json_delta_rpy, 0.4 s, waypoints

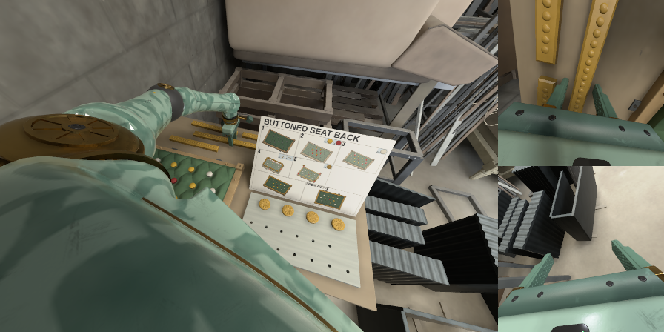R 77 -500 655, 64 -37 -68, -65 -74 -20, 110. L 468 514 872, 0 0 -100, -90 -44 1, 46. Base. Head 43 54. Camera 86 50 1478, 43 40 -81, 68 -73 0

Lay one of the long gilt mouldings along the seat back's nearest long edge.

{"right": {"position": {"x": 0.2, "y": -0.1, "z": -0.2}}, "left": {"position": {"x": 0.8, "y": -0.1, "z": 0.7}, "rotation": {"roll": 0.0, "pitch": 0.0, "yaw": -0.3}, "grip": 0.00}, "base": {"forward": 0.2, "left": 0.1, "turn_left": 0.0}}
